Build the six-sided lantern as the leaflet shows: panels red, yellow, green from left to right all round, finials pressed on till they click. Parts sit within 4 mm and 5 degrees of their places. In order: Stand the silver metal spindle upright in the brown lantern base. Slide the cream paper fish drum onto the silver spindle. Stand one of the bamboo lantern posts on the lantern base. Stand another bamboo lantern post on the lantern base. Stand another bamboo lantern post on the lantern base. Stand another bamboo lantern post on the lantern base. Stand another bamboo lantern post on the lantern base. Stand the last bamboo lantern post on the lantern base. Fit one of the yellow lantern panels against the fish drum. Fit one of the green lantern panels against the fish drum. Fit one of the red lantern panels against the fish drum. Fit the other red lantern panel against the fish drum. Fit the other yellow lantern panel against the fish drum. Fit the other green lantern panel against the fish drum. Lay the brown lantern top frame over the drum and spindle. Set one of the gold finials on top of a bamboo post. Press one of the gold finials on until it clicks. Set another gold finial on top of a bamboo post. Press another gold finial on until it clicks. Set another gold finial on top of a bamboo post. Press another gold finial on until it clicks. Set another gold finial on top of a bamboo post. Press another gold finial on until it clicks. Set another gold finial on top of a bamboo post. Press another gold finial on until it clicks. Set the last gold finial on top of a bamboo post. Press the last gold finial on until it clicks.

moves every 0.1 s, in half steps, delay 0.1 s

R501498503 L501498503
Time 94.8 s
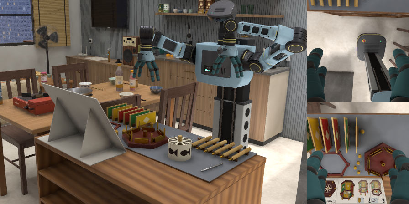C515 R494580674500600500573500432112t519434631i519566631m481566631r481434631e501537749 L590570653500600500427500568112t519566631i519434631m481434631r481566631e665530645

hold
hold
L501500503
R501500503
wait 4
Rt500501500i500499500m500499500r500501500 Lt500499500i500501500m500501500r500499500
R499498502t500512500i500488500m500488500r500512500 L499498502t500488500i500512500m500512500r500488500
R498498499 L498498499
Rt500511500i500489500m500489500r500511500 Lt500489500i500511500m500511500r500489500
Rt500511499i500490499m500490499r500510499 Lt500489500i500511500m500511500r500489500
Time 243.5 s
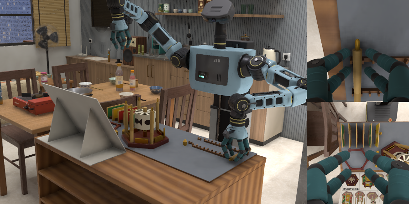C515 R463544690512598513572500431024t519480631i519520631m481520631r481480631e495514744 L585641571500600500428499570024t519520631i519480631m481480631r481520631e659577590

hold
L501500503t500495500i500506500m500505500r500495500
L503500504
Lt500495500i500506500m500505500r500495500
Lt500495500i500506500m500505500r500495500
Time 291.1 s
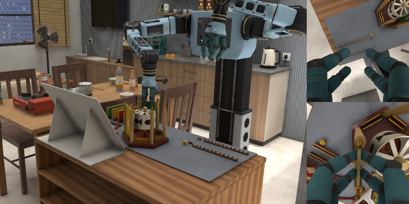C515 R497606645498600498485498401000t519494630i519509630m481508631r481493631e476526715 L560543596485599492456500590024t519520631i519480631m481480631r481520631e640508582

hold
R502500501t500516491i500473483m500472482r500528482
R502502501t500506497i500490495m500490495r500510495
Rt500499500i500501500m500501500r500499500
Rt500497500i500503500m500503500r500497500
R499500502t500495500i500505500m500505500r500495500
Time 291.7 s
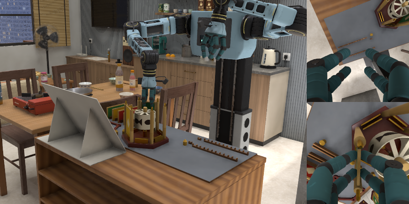C515 R497607645498600498485498401002t519492630i519511631m481510631r481492631e476526715 L560543596485599492456500590024t519520631i519480631m481480631r481520631e640508582

R501498503t500489500i500511500m500510499r500488499
R501480503i500509500
R501460503i500504500m500506500r500493500
R499436506502498501500m500502500r500498500e495466506
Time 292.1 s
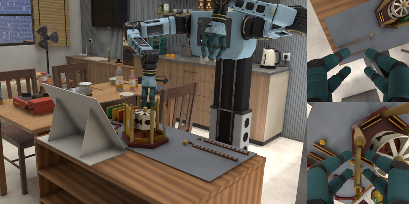C515 R497605645498600498485497401021t519482631i519519631m481518631r481481631e476526715 L560543596485599492456500590024t519520631i519480631m481480631r481520631e640508582

R495426513503494499500
R482432531508486497500
R468448551512476495500
R453460570517466493500
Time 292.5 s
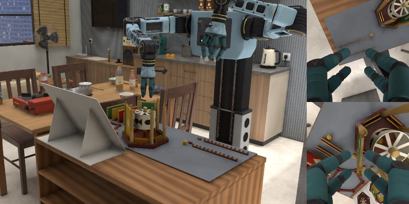C515 R495594647499600500490500400022t519481631i519519631m481519631r481481631e474521718 L560543596485598492456500590024t519520631i519480631m481480631r481520631e640508582

R444466584518462491500
R437472589520460488500
R433476592519458485500
R432486589519460480500
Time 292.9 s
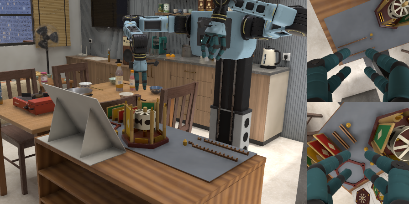C515 R486589661504599510512509401022t519481631i519519631m481519631r481481631e473518729 L560543596485598492456500590024t519520631i519480631m481480631r481520631e640508582

R432494589519462476500e502496546
R433504583517466471500e503500538
R436514577515470467500e503502526
R441528569511478461500
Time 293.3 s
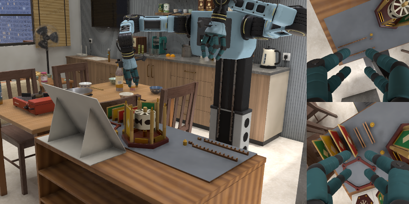C515 R475588676515597521535514407022t519481631i519519631m481519631r481481631e474517738 L560543596485598492456500590024t519520631i519480631m481480631r481520631e640508582

R446540558509482460500
R453560544506480461500
R457582527505476464500
R470604507499470475500
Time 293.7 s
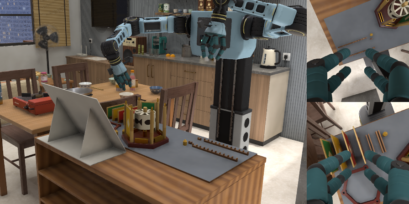C515 R466595685534590528549509413022t519481631i519519631m481519631r481481631e474520738 L560543596485598492456500590024t519520631i519480631m481480631r481520631e640508582

R480620486494468486500
R493624470490466497500
R502618461488468505500
R506596462488474510500e517542439
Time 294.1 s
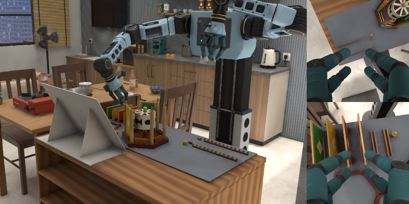C515 R462615683538587532564501423022t519481631i519519631m481519631r481481631e475530726 L560543596485598492456500590024t519520631i519480631m481480631r481520631e640508582

R506570470490482511500
R505540480492490507500
hold
hold
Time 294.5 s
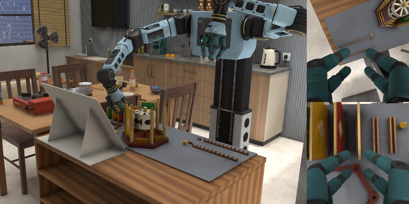C515 R463626678531590532572500430022t519481631i519519631m481519631r481481631e477536718 L560543596485598492456500590024t519520631i519480631m481480631r481520631e640508582

hold
hold
R503510499499498502500
R504522500
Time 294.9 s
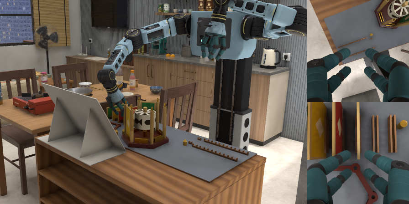C515 R463627678530590531572500430022t519481631i519519631m481519631r481481631e477537718 L560543596485599492456500590024t519520631i519480631m481480631r481520631e640508582

R504530500
R502528501
R504520502
hold
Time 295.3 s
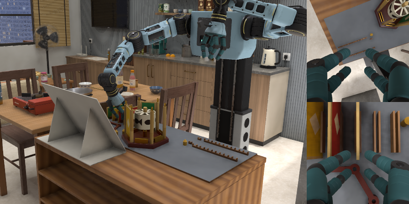C515 R463632677530590531572500431022t519481631i519519631m481519631r481481631e478539716 L560543596485599492456500590024t519520631i519480631m481480631r481520631e640508582

R501502503
R501500503502500501500
hold
hold
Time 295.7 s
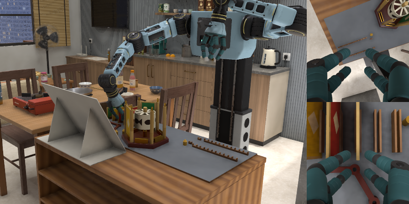C515 R463632677530590532572500431022t519481631i519519631m481519631r481481631e479540715 L560543596485598492456500590024t519520631i519480631m481480631r481520631e640508582

hold
R502500501t500504500i500496500m500496500r500504500
R502502501
Ri500496500m500496500r500504500
Rt500504500i500496500m500496500r500504500
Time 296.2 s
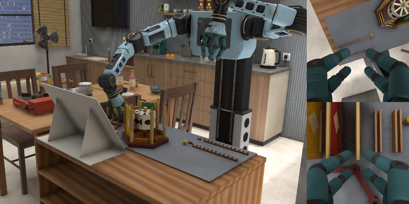C515 R463633677530590532572501431016t519484631i519516631m481517631r481483631e479540715 L560543596485599492456500590024t519520631i519480631m481480631r481520631e640508582

Ri500496500m500496500r500504500
R501496503497500501500t500504500i500496500m500496500r500504500
R503490504495500506500t500504500i500496500m500496500r500504500
R503478504488500510500i500496500m500496500r500504500
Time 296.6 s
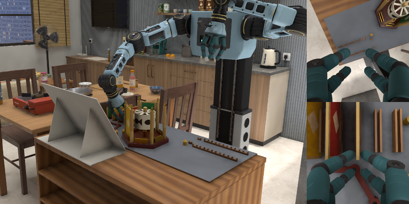C515 R463633677530590532572501431008t519488631i519512631m481512631r481487631e479541715 L560543596485599492456500590024t519520631i519480631m481480631r481520631e640508582

R503462504482500518500t500504500i500496500m500496500r500504500
R504448504474500525500t500504500i500496500m500496500r500504500
R506440505468500528500t500499500i500501500m500496500r500504500
R508438506464500531500t500501500i500498499m500499500r500501500
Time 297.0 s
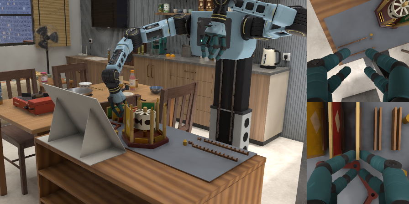C515 R463628677520595524573501431002t519491631i519510631m481508631r481492631e476535725 L560543596485599492456500590024t519520631i519480631m481480631r481520631e640508582

R506440505464500531500t500505498i500491496m500493497r500507497e498452593
R506444505464500531500t500511496i500484493m500487493r500513493
R507448504464500531500t500513494i500480490m500482490r500518490
R509452505466500532500
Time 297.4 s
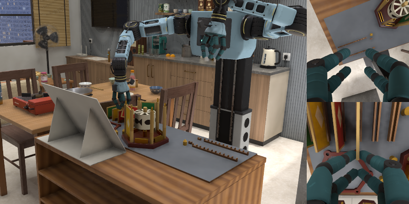C515 R463618678501600503572501431000t519492631i519508631m481506630r481494630e475526742 L560543596485599492456500590024t519520631i519480631m481480631r481520631e640508582

R509454505466500532500
R506460505466500532500t500512494
R506466505464500531500
R504472504464500531500
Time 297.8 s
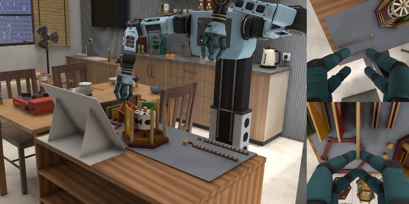C515 R463610678482597483572501431000t519493631i519508631m481505630r481494630e478523756 L560543596485599492456500590024t519520631i519480631m481480631r481520631e640508582

R505478503466498532500
R504484500467498530500
R506488501471498526500
R507494504479500519500
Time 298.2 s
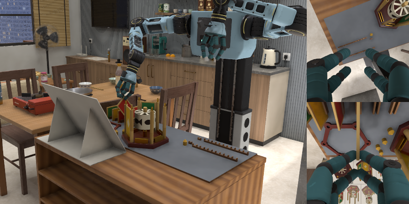C515 R463606678465587465572501431000t519493631i519508631m481505630r481494630e483523765 L560543596485599492456500590024t519520631i519480631m481480631r481520631e640508582

R517500515487500512500
R527506527
R535510538
R539514542
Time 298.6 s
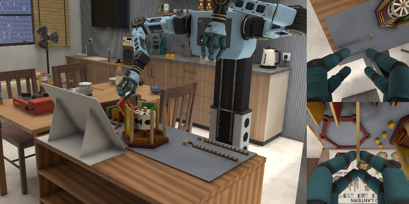C515 R465605679458580457572501431000t519493630i519508631m481505630r481494630e485523769 L560543596485599492456500590024t519520631i519480631m481480631r481520631e640508582

R538518544
R536516543
R537518541
R534516535
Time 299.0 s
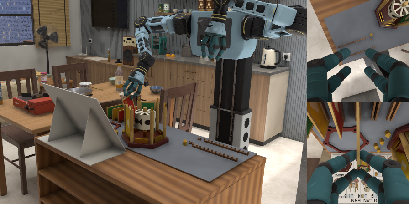C515 R472607686458579456572501431000t519493630i519508631m481505630r481494630e489522774 L560543596485599492456500590024t519520631i519480631m481480631r481520631e640508582

R524512523
hold
hold
hold
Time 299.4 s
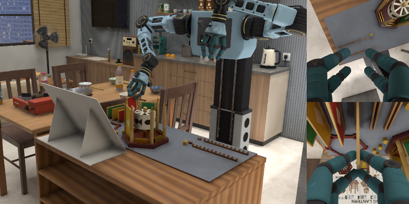C515 R476609691458579456572501431000t519493630i519508631m481505630r481494630e491521776 L560543596485598492456500590024t519520631i519480631m481480631r481520631e640508582

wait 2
R499500502t500506498i500490496m500491496r500509496
Rt500501500i500499500m500500501r500501500
R497500501504500496500t500498500i500502500m500502500r500498500
R497500501512500490500t500496500i500504500m500504500r500496500
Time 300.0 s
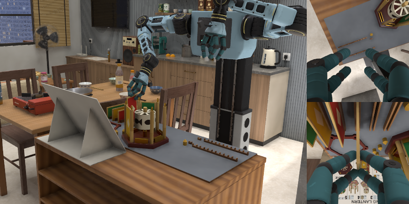C515 R476609691458580456572500431001t519492631i519509631m481506630r481494630e491521776 L560543596485599492456500590024t519520631i519480631m481480631r481520631e640508582

R496502498520500483500t500490500i500509500m500510500r500490500
R497502496525500477500t500489500i500510499m500510500r500490500
R497502496531500471500t500493500i500507499m500509500
R498502495533500470500i500503500m500505500r500495500
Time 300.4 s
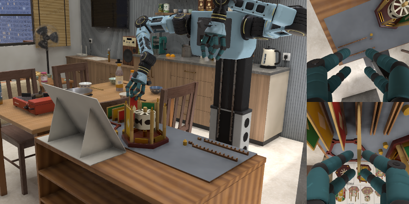C515 R476610691465586464572501431017t519483631i519516631m481514631r481486631e490521775 L560543596485599492456500590024t519520631i519480631m481480631r481520631e640508582

R498502495534500468500
R498502495534500468500
R498502495532500467500
R498502495531500469500e465502440
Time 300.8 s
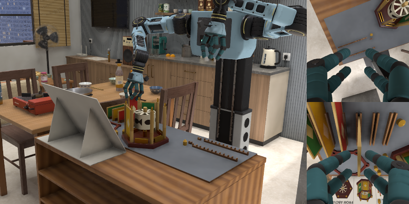C515 R475611690481597482572501431022t519481631i519520631m481519631r481481631e485523768 L560543596485598492456500590024t519520631i519480631m481480631r481520631e640508582

R498502495526500475500
R499500497521500481500
hold
hold
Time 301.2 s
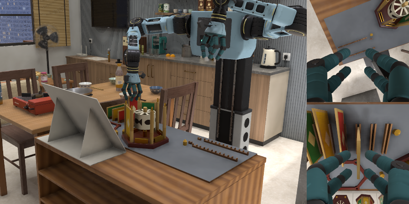C515 R475611690497600498572500431022t519481631i519520631m481519631r481481631e480523760 L560543596485599492456500590024t519520631i519480631m481480631r481520631e640508582

hold
hold
hold
hold
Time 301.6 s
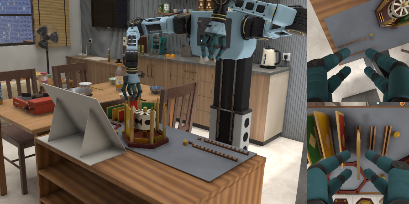C515 R475611690499600500572501431022t519481631i519520631m481519631r481481631e480523759 L560543596485598492456500590024t519520631i519480631m481480631r481520631e640508582

R510500507t500504500i500495500m500496500r500504500
R518502514501502498500
R518502514t500504500i500495500m500496500
Rt500504500i500495500m500496500r500504500
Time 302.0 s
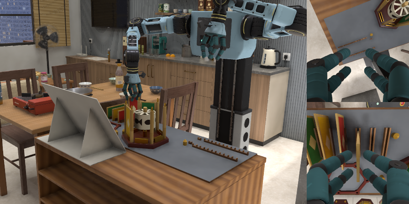C515 R476611691500600500572500431015t519484631i519516631m481516631r481484631e480523760 L560543596485599492456500590024t519520631i519480631m481480631r481520631e640508582

Rt500504500i500495500m500496500r500504500
Rt500504500i500495500m500496500
Rt500504500i500495500m500496500r500504500
R502496501t500504500i500495499m500496500r500504500
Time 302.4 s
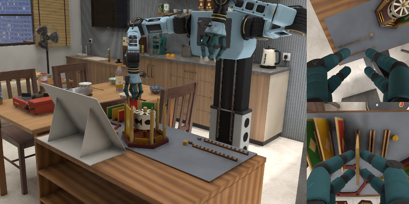C515 R477612691500600500572500430005t519489631i519510631m481512631r481488631e480523760 L560543596485599492456500590024t519520631i519480631m481480631r481520631e640508582

R501480503t500504500i500495499m500496500r500504500
R504464502t500499500i500499499m500496500r500504500
R511454496498498499500t500504498i500492497m500494497r500506497
R522454488497494501500t500514493i500479489m500480489r500519490
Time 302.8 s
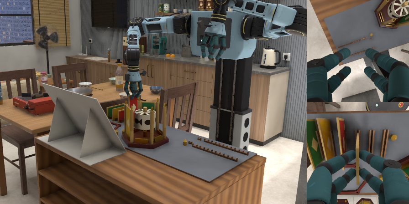C515 R477608692500600500572500430003t519490631i519509631m481509631r481490631e481522761 L560543596485599492456500590024t519520631i519480631m481480631r481520631e640508582

R547462474499488502500t500522487i500468479m500469479r500530480
R571470457499480502500t500524486i500466476m500467477r500533477
R593474444499474502500m500468477
R605476439497470501500t500522487
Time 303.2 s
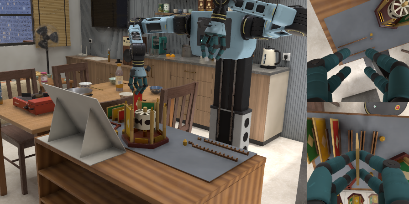C515 R485602687499600499577500436000t519492630i519507631m481507630r481492630e480522760 L560543596485599492456500590024t519520631i519480631m481480631r481520631e640508582

R611476435497470501500
R612474434497472501500e474508401
R610474430496478498500e478504388
R607472426496486496500
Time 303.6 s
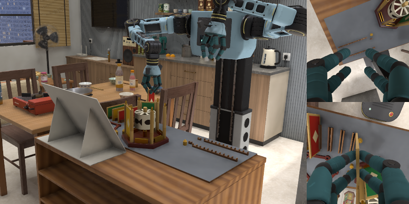C515 R503598675498600498587501450000t519492630i519507631m481507630r481492630e475524746 L560543596485599492456500590024t519520631i519480631m481480631r481520631e640508582

R601470421495496493500
R596468416494504490500
R590466411493512487500
R586466407492518485500
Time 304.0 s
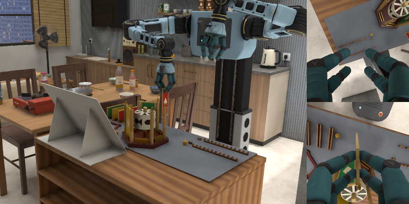C515 R520593661502600496588496452000t519492630i519507631m481507630r481492630e474524726 L560543596485599492456500590024t519520631i519480631m481480631r481520631e640508582

R581464402491524482500e522502404
R576462399491530482500
R569462396491532482500
R558468390493530483500
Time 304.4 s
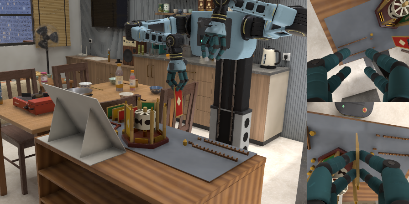C515 R533587644510599491580487441000t519492630i519507631m481507630r481492630e477525708 L560543596485599492456500590024t519520631i519480631m481480631r481520631e640508582

R536482384495526488500
R511500382499522493500
R474522393504512502500
R444542407507502508500
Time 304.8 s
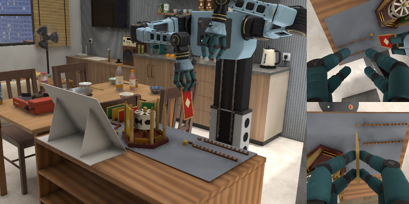C515 R539585624514598489569482430000t519492630i519507631m481507630r481492630e485526694 L560543596485598492456500590024t519520631i519480631m481480631r481520631e640508582

R418556423508494515500
R406562439509490518500e540510457
R400560454511488519500e536506464
R403552466509488518500
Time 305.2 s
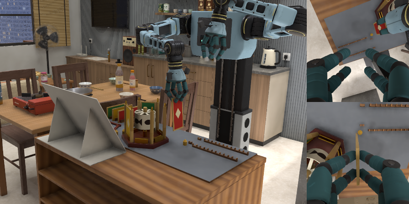C515 R527594611507600496573492432000t519492630i519507631m481507630r481492630e492529684 L560543596485598492456500590024t519520631i519480631m481480631r481520631e640508582

R417536487507492513500
R436520506503496508500
R460508513500498504500
R478502512
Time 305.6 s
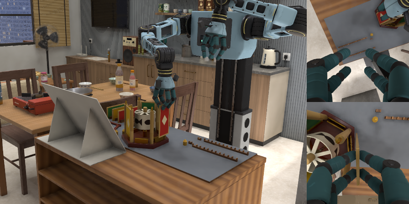C515 R514600609501600501576500435000t519492630i519507631m481507630r481492630e495530681 L560543596485598492456500590024t519520631i519480631m481480631r481520631e640508582

hold
hold
hold
hold
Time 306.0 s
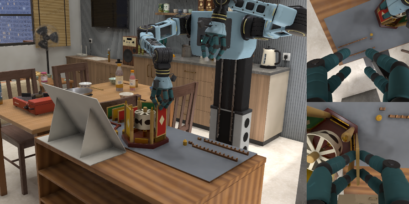C515 R512600609500600500576500435000t519492630i519507631m481507630r481492630e494530683 L560543596485598492456500590024t519520631i519480631m481480631r481520631e640508582

hold
R497498505
hold
hold
R500500504
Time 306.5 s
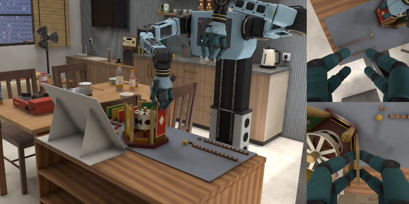C515 R512600609500600500576500435000t519492630i519507631m481507630r481492630e494530683 L560543596485598492456500590024t519520631i519480631m481480631r481520631e640508582

Rt500521488i500466475
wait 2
R500498504496500498500
R501498507495500497500
hold
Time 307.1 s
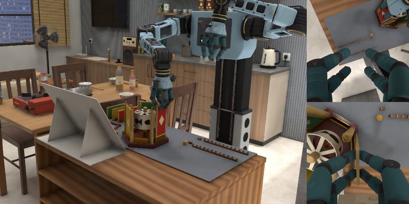C515 R512600610500600500576499435000t519492630i519507631m481507630r481492630e494530683 L560543596485598492456500590024t519520631i519480631m481480631r481520631e640508582

R499498506
R493498510
R488498514
R484498519
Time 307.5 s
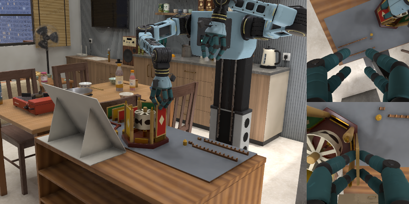C515 R512600610501600498576498435000t519492630i519507631m481507630r481492630e492530685 L560543596485598492456500590024t519520631i519480631m481480631r481520631e640508582

R482498518
R487500513
hold
R497506505
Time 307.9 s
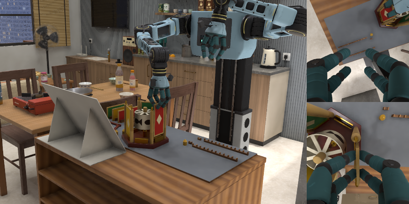C515 R509600613501600498576497435000t519492630i519507631m481507630r481492630e490530687 L560543596485598492456500590024t519520631i519480631m481480631r481520631e640508582

R501510503
R501516503
R501518503
R500524504
